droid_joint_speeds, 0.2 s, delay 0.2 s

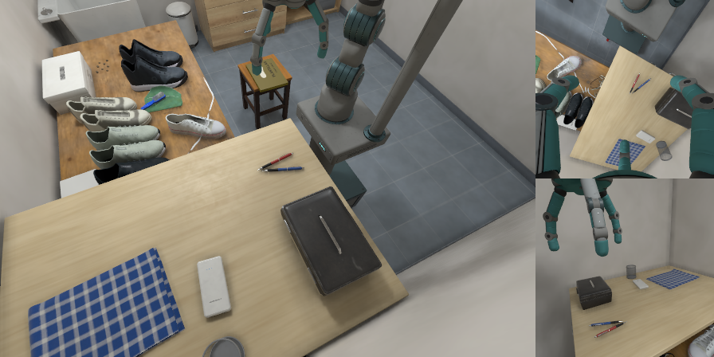R joints -29 -10 0 78 0 111 -58, 363 116 353, 1 1 -100, 4 100 1, 172, tips 0 -96 179, 83 48 180, -83 48 180. Camera 637 625 723, -21 -45 -87, -91 42 0

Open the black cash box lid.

[-0.37, -0.26, 0.11, 0.36, -0.07, -0.45, 0.87, 0.21, 0.000, 0.018, 0.001, -0.026, -0.016, 0.001, 0.026, -0.016, 0.001]
